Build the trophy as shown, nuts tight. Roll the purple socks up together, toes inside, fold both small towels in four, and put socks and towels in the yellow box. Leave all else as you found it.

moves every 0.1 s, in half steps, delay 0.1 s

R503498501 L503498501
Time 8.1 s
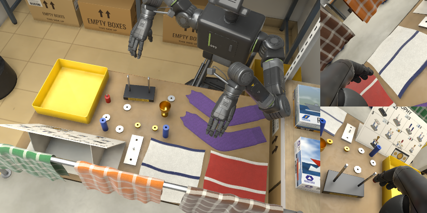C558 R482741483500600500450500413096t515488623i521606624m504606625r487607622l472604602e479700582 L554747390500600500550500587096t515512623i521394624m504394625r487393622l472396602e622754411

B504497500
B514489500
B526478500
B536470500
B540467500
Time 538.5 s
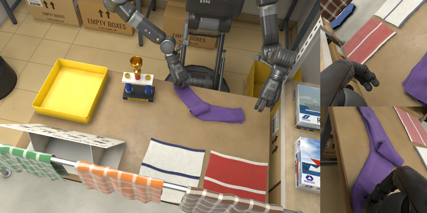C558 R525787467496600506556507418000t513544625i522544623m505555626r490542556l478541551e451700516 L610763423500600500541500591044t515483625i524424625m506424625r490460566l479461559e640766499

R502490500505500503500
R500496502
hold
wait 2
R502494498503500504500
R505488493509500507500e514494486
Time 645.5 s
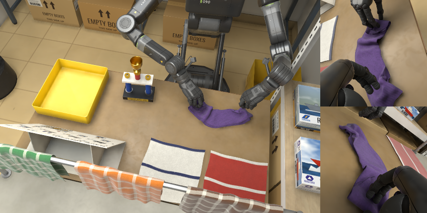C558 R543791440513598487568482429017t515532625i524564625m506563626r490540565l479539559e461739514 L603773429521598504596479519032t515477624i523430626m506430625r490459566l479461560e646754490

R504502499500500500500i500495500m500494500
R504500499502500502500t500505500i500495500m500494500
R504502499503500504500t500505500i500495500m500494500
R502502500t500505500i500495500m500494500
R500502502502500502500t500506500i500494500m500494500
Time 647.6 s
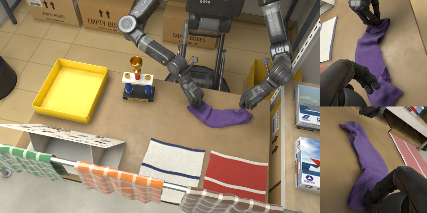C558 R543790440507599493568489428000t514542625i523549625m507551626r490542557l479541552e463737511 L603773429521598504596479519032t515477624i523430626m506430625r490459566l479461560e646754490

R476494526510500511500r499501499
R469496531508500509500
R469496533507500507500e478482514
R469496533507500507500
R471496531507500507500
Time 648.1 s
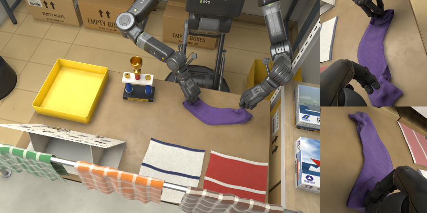C558 R537789447498600502569503427000t514542625i523550625m507551626r490543556l478542551e460733512 L603773429521598504596479519032t515477624i523430626m506430625r490459566l479461560e646754490

R472498529507500507500
R476498524507498505500
R483498519
R488498514502500502500
hold
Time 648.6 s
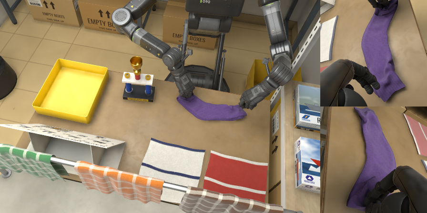C558 R530789453493600507569509428000t514542625i523550625m507552626r490543556l478542551e456730516 L603773429521598504596479519032t515477624i523430626m506430625r490459566l479461560e646754490

hold
hold
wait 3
R502498502
hold
hold
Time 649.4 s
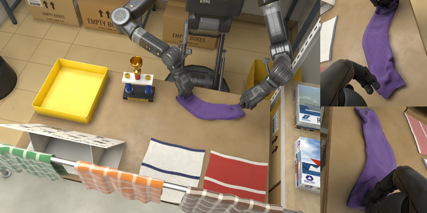C558 R530789454493599507568510428000t514542625i523550625m507551626r490543556l478542551e455730516 L603773429521598504596479519032t515477624i523430626m506430625r490459566l479461560e646754491

hold
R502492502503500504500
R504486499507500507500
R507478495512500512500
R509476492514500514500
R513476490517500516500
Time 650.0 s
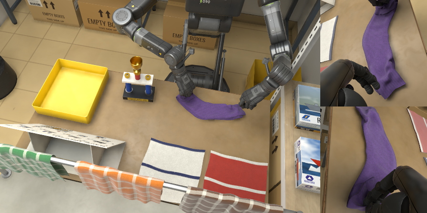C558 R530786453488598513568518429000t514543625i523550625m507552626r490543556l478542551e458728513 L603773429521598504596479519032t515477624i523430626m506430625r490459566l479461560e646754491

R512478488517500518500
R511482490515500516500
R509486492512498512500
R506492497507500507500
R502494500503500504500
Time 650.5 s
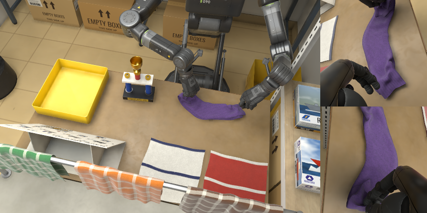C558 R533782451476594525565535432000t514543625i524550625m507552627r490543556l478542551e467724504 L603773428521598504596479519032t515477624i523430626m506430625r490459566l479461560e646754490

hold
hold
hold
R504496497503500504500
R509492492507500507500
R516486487514500512500
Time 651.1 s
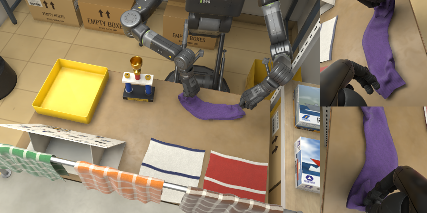C558 R533781451474593527564537433000t514543625i524550625m507552627r490543556l478542551e468723503 L603773429521598504596479519032t515477624i523430626m506430625r490459566l479461560e646754491

R521482482517500516500
R525482480519500519500
R525484478517500520500
R527488477517500518500
R526492476515500516500
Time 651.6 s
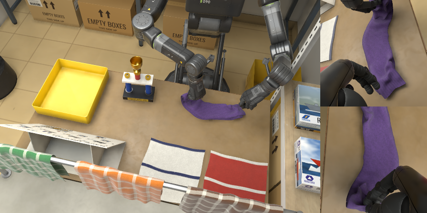C558 R537778446463584539558554439000t514543625i524550625m507552627r490543556l478542551e483719494 L603773428521598504596479519032t515477624i523430626m506430625r490459566l479461560e646754491

R527500477514500512500
R525504478510498511500
R523510478508498509500
R521512480505500507500
R519518481
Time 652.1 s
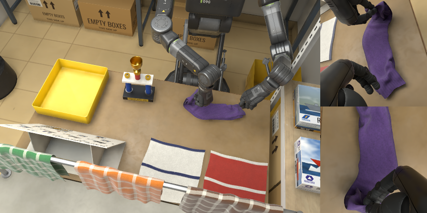C558 R544778440454575548552567446000t515543625i524550626m507552627r490543556l478542551e503718488 L603773428521598504596479519032t515477624i523430626m506430625r490459566l479461560e646754491

R520518483503500504500
R518520483
R518520487
R512518488
R511516490498500498500
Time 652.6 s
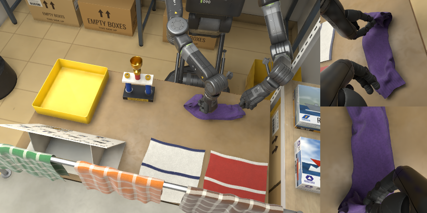C558 R549783436452572551549570448000t515543625i524551626m507552627r490543556l478542551e519720488 L604773429521598504596479519032t515477624i523430626m506430625r490459566l479461560e646754491

R507510495
R506508497498500498500
hold
hold
hold
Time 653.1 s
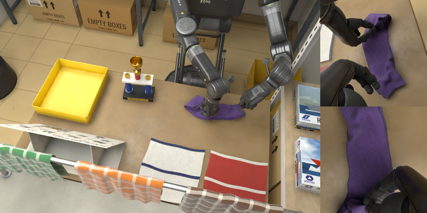C558 R551786433453573550550569447000t515543625i524551626m507552627r490543556l478542551e527721489 L603773429521598504596479519032t515477624i523430626m506430625r490459566l479461560e646754491

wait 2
R497498505
hold
R495498507
R497496505
hold
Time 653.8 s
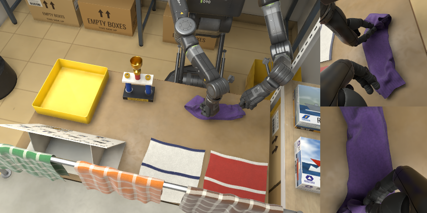C558 R551786434453573550550568447000t515543625i524551626m507552627r490543556l478542551e526721489 L603773429521598504596479519032t515477624i523430626m506430625r490459566l479461560e646754491

hold
R499498504
hold
R499498504498500498500t505532484
R500496500493500493500t503522489i497490495m498488492r500499502l500499501
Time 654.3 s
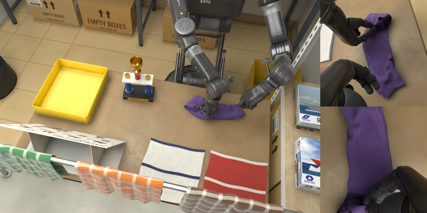C558 R551786434453573550550568447000t515543625i524551626m507552627r490543556l478542551e526721489 L604773429521598504596479519032t515477624i523430626m506430625r490459566l479461560e646754491

R504494497486500486500t501502497i500506501m499502497r500498506l501498506
R501492496478500479500t501487500i499508499m501512499l501498505e408498494
R502490498474500474500t501485500i500511499m502513499l501499506
R502488498471500472500t500484501i500512499m502511500r500500502
R506488497471500470500t500494500i501507500m501504500r500500502l500500503
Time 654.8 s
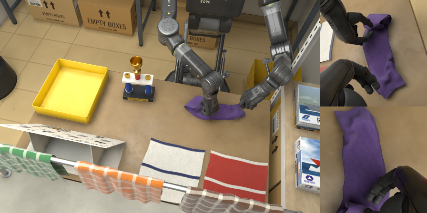C558 R552786432465586537559551437015t515532624i523560625m506564625r490541562l479539557e508721488 L603774429521598504596479519032t515477624i523430626m506430625r490459566l479461560e646754490

R507492495471500472500i500502501m500500501r500500502
R509496492471500472500t500501500m500499500r500500502
R511496490473500472500r500500502
R509496491474500474500
R509494492476500476500
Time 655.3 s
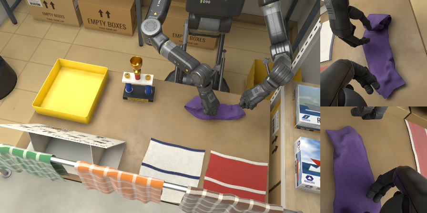C558 R555785429487598514568519429021t515528624i523565626m507565625r490541565l478539559e490725492 L603773429521598504596479519032t515477624i523430626m506430625r490459566l479461560e646754491

R507492495478500477500
R504486497483500482500
R500480500486500488500
R497474505491500491500
R493474507
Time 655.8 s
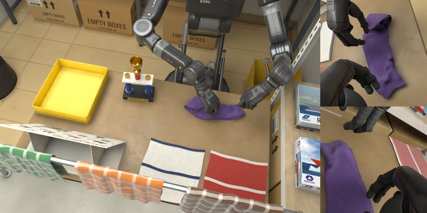C558 R557782427502600498569497428021t515528624i523565626m507565625r490541565l478539559e482729497 L603773429521598504596479519032t515477624i523430626m506430625r490459566l479461560e646754490

R495480507498500498500
hold
R498496502
hold
hold
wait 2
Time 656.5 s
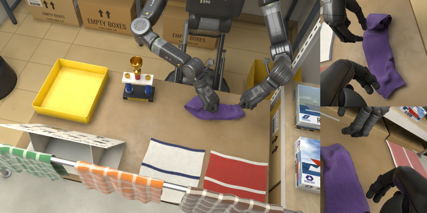C558 R557779427503600496569495428021t515528624i523565626m507565625r490541565l478539559e479729498 L603773429521598504596479519032t515477624i523430626m506430625r490459566l479461560e646754490

R500498502
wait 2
R491494509500500498500t500494500i500506500m500506500
R481490521i500507500
R469486533498500498500e459492521
R464486540498500498500e450492526
R460492543497500496500e447498533
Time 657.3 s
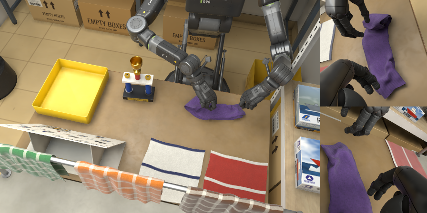C558 R553777432504600495569494428033t515523624i523571626m507571625r490541565l478539559e474728500 L603773429521598504596479519032t515477624i523430626m506430625r490459566l479461560e646754491

R459504545497500496500e449506536
R460508543497500496500
R464512538498500498500
R474510528498500498500
R483506519
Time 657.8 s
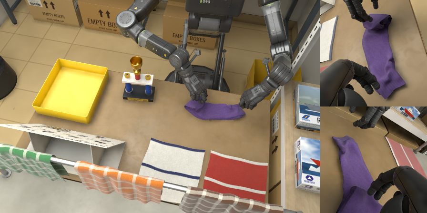C558 R543779441506600493569490428033t515523624i523571626m507571625r490541565l478539559e462729509 L603773429521598504596479519032t515477624i523430626m506430625r490459566l479461560e646754491

R492502511
hold
hold
hold
R494504503497500494500i500499500
R486510504492500491500
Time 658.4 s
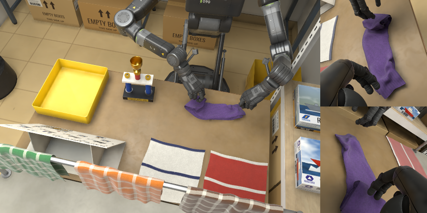C558 R542780443507599492569490428033t515523624i523571626m507571625r490541565l478539559e460729512 L603773429521598504596479519032t515477624i523430626m506430625r490459566l479461560e646754490

R483518505491500491500
R485522506491500491500
R493528505
R496530503497500496500
R500526500
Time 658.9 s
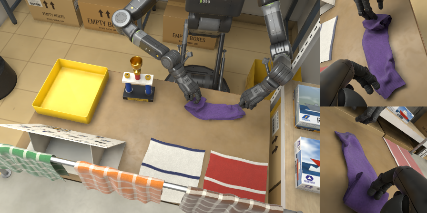C558 R539785444513598486568481429033t515523624i523571626m507571625r490541565l478539559e456734517 L603773429521598504596479519032t515477624i523430626m506430625r490459566l479461560e646754490

R500524502
R500516502
R500510502
R498504502
hold
